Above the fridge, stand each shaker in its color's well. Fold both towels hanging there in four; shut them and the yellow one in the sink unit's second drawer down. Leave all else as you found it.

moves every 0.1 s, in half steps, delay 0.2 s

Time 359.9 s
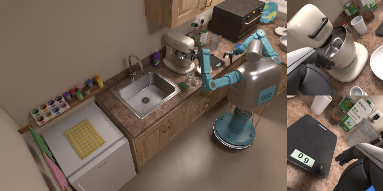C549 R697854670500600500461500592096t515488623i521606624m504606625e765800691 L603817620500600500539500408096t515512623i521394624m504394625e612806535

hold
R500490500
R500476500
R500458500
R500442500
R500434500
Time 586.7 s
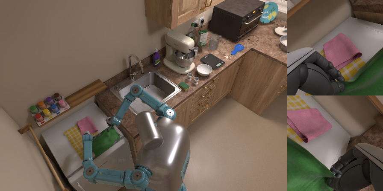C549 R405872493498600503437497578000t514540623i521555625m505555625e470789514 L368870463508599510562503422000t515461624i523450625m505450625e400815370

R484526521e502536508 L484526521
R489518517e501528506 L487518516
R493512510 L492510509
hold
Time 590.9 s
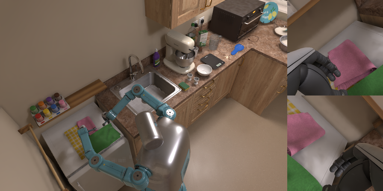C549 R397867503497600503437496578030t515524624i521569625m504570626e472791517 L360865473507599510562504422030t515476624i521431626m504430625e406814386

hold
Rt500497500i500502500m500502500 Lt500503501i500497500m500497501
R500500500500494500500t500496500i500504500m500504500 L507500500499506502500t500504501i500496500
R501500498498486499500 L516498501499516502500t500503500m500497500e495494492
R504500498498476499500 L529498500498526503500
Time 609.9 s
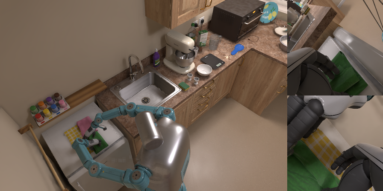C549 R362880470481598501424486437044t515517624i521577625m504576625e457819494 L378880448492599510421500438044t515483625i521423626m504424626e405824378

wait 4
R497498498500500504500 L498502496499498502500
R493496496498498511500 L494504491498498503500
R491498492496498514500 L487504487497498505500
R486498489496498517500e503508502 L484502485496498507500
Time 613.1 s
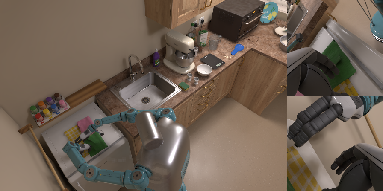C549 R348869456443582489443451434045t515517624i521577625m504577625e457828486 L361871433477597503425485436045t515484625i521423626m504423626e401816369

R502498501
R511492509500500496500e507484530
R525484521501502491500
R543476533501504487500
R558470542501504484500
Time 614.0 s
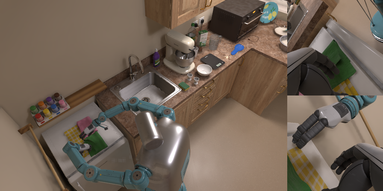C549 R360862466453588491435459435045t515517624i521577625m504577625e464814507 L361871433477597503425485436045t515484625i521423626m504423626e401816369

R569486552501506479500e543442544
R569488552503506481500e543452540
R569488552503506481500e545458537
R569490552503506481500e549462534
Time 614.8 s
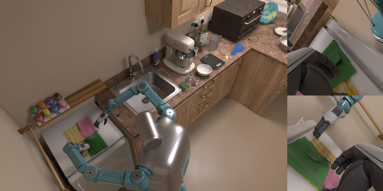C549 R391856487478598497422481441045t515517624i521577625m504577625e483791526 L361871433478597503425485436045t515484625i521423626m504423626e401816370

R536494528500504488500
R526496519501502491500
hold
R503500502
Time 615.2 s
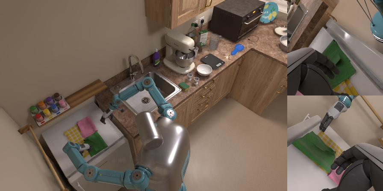C549 R403855496488599499418490444045t515517624i521577625m504577625e492787531 L361871433477597503425485436045t515484625i521423626m504423626e400817369

hold
hold
L501500513502496501500
L502500527502490501500
L503500547502484504500
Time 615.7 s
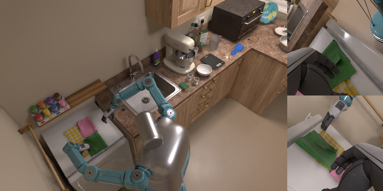C549 R405855497490600500417492444045t515517624i521577625m504577625e493787531 L361871433477597503425485436045t515484625i521423626m504423626e400817369

L503500562502480504500
L506500568502478504500
L506500568502476504500
L506498568504476505500
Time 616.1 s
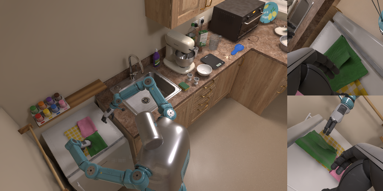C549 R404855497490600500417492444045t515517624i521577625m504577625e493787531 L362871442476597502432484428045t515484625i521423626m504423626e402817375

L504500567504478505500
L504502564504478505500
L504508557503478502500
L501522539503486502500
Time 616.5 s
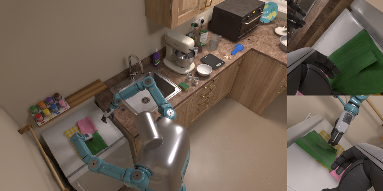C549 R404855497490600500417492444045t515517624i521577625m504577625e493787531 L363871456473596500446484417045t515484625i521423626m504423626e405816385

L500534519
L497534505
L497524501
hold
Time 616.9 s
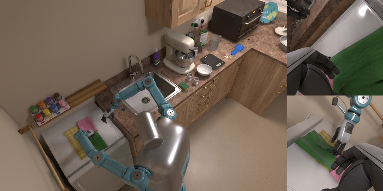C549 R405855497490600500417492444045t515517624i521577625m504577625e493787531 L363875465471596499455485412045t515484625i521423626m504423626e410817394

L500504500
hold
hold
L498500496
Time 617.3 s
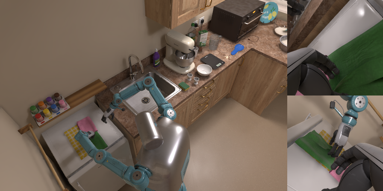C549 R404855497490600500417492444045t515517624i521577625m504577625e493787531 L363879465471596499455485412045t515484625i521423626m504423626e412817397

L496500488
L495500478498500499500
L496500469
L496500466e476504449
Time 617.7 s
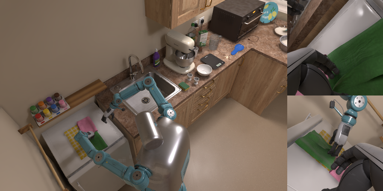C549 R405855497490600500417492444045t515517624i521577625m504577625e493787531 L363879464471596499455485412045t515484625i521423626m504423626e411818395

L496502466e478502453
L496500469498500499500
L501502469498498496500
L505500470498494496500
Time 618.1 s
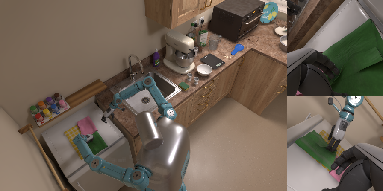C549 R404855497490600500417492444045t515517624i521577625m504577625e493787531 L362879457471596498455485412045t515484625i521423626m504423626e406819385

L510500470497492493500
L511500472495492492500
L511502472495492492500
L511502472497492493500
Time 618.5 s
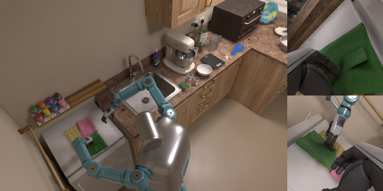C549 R404855497490600500417492444045t515517624i521577625m504577625e493787531 L363879450475597495458484411045t515484625i521423626m504423626e403820376

L512500470498494492500
L511500469499496494500
L510500470
L510500470
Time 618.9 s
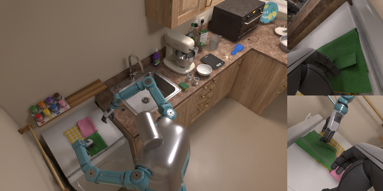C549 R404855497490600500417492444045t515517624i521577625m504577625e493787531 L366879444480598491462484409045t515484625i521423626m504423626e402821369

L508502469498500499500
L508502469
L508500469
L508494472e497492465
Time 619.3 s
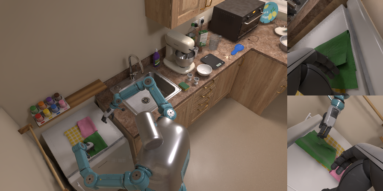C549 R404855497490600500417492444045t515517624i521577625m504577625e493787531 L367879437481598491462484409045t515484625i521423626m504423626e401822361

L507490478
L504480486
L501472491
L500472496
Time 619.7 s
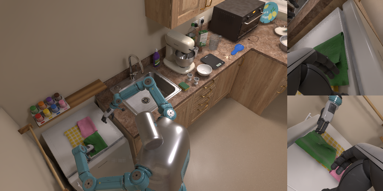C549 R404855497490600500417492444045t515517624i521577625m504577625e493787531 L369878432481598491462484409045t515484625i521423626m504423626e400821354

L500476496
L500482496
L499488497
L500494500
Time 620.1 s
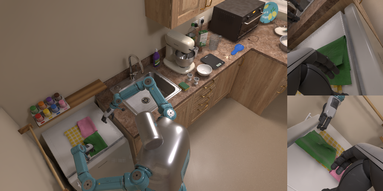C549 R404855497490600500417492444045t515517624i521577625m504577625e493787531 L369872430481598491462484409045t515484625i521423626m504423626e399818352

hold
hold
L504500512501504498500t500497500i500504500m500503500
L510500525503510495500i500503500m500502500
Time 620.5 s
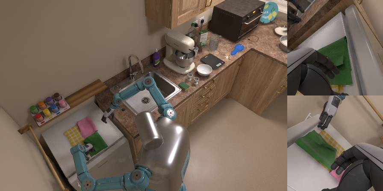C549 R404855497490600500417492444045t515517624i521577625m504577625e493787531 L369871430481598490462484409045t515484625i521423626m504423626e399818352

L516500541505518492500t500490499i500507499m500504499
L520500554508524488500t500498500i500502500m500501500
L523502560508526488500i500499500m500501500
L522502562508526488500t500502500i500498500
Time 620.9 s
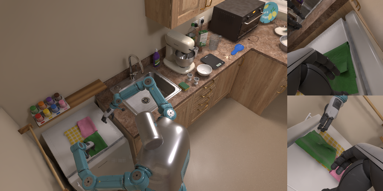C549 R404855497490600500417492444045t515517624i521577625m504577625e493787531 L372871437485599495453488412035t515478624i521429625m504427625e399819357

L522500562508526488500
L521500559507524490500
L516500549505520492500
L512500536504514493500
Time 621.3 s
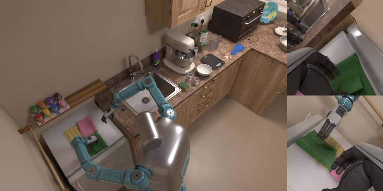C549 R404855497490600500417492444045t515517624i521577625m504577625e493787531 L377871450494600503436498423037t515479624i521427625m504427625e402820373

L508500529503512495500
L509500527503512495500e546468591
L510500518502508497500e542472579
L505498508
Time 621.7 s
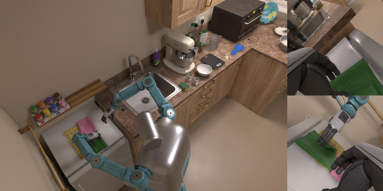C549 R404855497490600500417492444045t515517624i521577625m504577625e493787531 L380871458500600506428504431037t515479624i521427625m504427625e408818389

hold
L497502498
hold
hold
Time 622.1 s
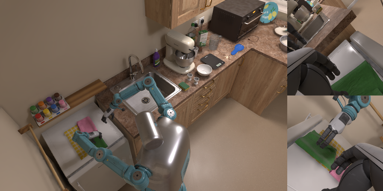C549 R404855497490600500417492444045t515517624i521577625m504577625e493787531 L381871460501600507426506433037t515479624i521427625m504427625e413814399

hold
L498502499
L500506500e507498512
L501508498e505502510
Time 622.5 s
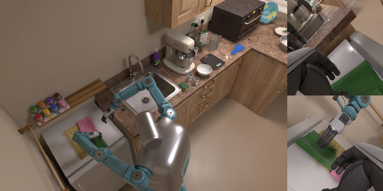C549 R404855497490600500417492444045t515517624i521577625m504577625e493786531 L381871460501600507426505432037t515479624i521427625m504427625e413814399

L501506498e497508501
L501508498e492512490
L503508499500500500500e490510489
L501508498
